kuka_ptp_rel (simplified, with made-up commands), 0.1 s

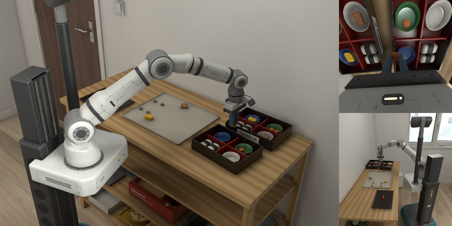R joints -42 51 63 0 66 62, 575 456 107, 0 0 -100, -35 -94 0, 18. Torso joints 516. Base. Camera 911 -1049 1073, -34 78 -52, 92 40 0

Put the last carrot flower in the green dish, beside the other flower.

PTP_REL {A1 2.07, A2 0.65, A3 -1.10, A4 -0.12, A5 0.44, A6 -1.41}
GRIP(16.9)
